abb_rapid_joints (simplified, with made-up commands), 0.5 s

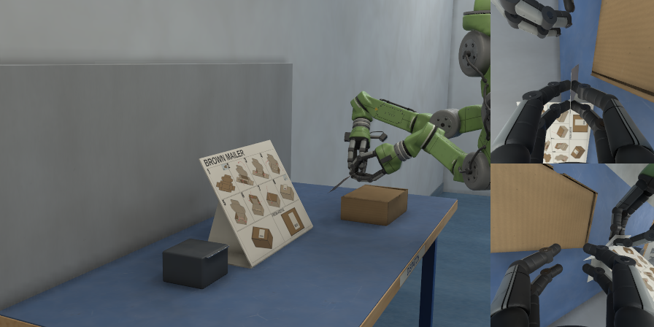R joints 11 -2 63 45 101 -153 -33, 511 -144 993, -10 57 -82, -14 80 58, 33, tips 19 -24 147, 18 25 146, -18 24 146, -18 -24 147. L joints -51 -38 53 90 -25 -79 77, 474 -21 999, 87 0 -50, -50 1 -86, 0, tips 18 3 146, 18 -8 146, -18 -8 146, -18 3 146. Torso joints 782. Base. Camera -85 1804 1350, 46 -87 -17, -89 -46 0
T_ROB_R: MoveAbsJ [11.1,-1.7,63.0,44.5,101.1,-153.5,-33.4], v10, fine, tool0;
T_ROB_R: g_MoveTo 33.1;
T_ROB_R: Set_thumb [18.9,-24.5,146.9];
T_ROB_R: Set_index [18.4,24.6,146.4];
T_ROB_R: Set_middle [-18.4,24.3,146.4];
T_ROB_R: Set_ring [-18.4,-24.2,146.6];
T_ROB_L: MoveAbsJ [-51.5,-37.9,53.1,89.7,-25.0,-79.1,77.4], v10, fine, tool0;
T_ROB_L: g_MoveTo 0.0;
T_ROB_L: Set_thumb [18.2,3.2,146.0];
T_ROB_L: Set_index [18.4,-8.0,146.0];
T_ROB_L: Set_middle [-18.4,-8.2,145.9];
T_ROB_L: Set_ring [-18.4,3.0,146.1];
Set_torso [782.0];
Set_base [0.0,0.0,0.0];

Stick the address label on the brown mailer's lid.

T_ROB_R: MoveAbsJ [11.1,-1.7,63.1,44.4,101.2,-153.5,-33.2], v10, fine, tool0;
T_ROB_R: g_MoveTo 33.6;
T_ROB_R: Set_thumb [18.9,-24.7,147.0];
T_ROB_R: Set_index [18.4,25.2,146.5];
T_ROB_R: Set_middle [-18.4,24.9,146.5];
T_ROB_R: Set_ring [-18.4,-24.7,147.0];
T_ROB_L: MoveAbsJ [-51.2,-38.1,53.1,89.9,-25.0,-78.8,77.2], v10, fine, tool0;
T_ROB_L: Set_thumb [18.2,-6.3,140.9];
T_ROB_L: Set_index [18.4,8.7,137.7];
T_ROB_L: Set_middle [-18.4,8.4,137.2];
T_ROB_L: Set_ring [-18.4,-10.2,139.9];
